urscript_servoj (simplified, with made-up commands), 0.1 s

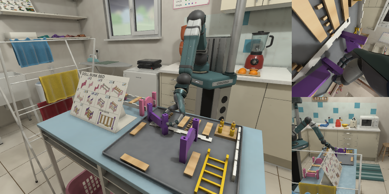R joints -40 39 114 -25 -84, 543 371 84, 84 -7 -54, -11 95 -30, 36, tips 15 21 124, 21 72 125, 4 72 126. Torso joints 637. Base. Camera 850 930 462, -32 -87 -37, -93 36 -4
servoj([-0.7068, 0.6747, 1.9966, -0.4411, -1.4651])
rq_move(159)
set_thumb([0.015, 0.021, 0.124])
set_index([0.021, 0.072, 0.125])
set_middle([0.004, 0.072, 0.126])
set_torso([0.637])
set_base([0.000, 0.000, 0.0000])

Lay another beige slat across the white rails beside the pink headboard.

servoj([-0.7186, 0.6457, 2.0292, -0.4453, -1.4691])
rq_move(160)
set_base([0.000, 0.000, -0.0001])
